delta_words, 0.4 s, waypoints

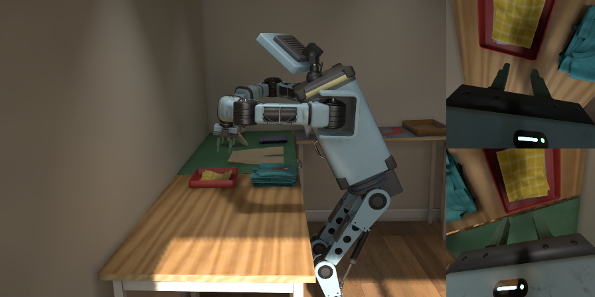R 0 464 2190, -19 98 -6, -97 -18 14, 47. L -23 463 2005, -15 99 9, 98 16 -13, 44. Base. Camera 1430, -1 22 98, 100 6 0

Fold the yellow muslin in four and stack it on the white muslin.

R right 26 up 26 away 14 tipaway 1 tipright 2 open 41 L right 20 up 26 near 43 tipnear 2 tipright 1 open 44 B500500500
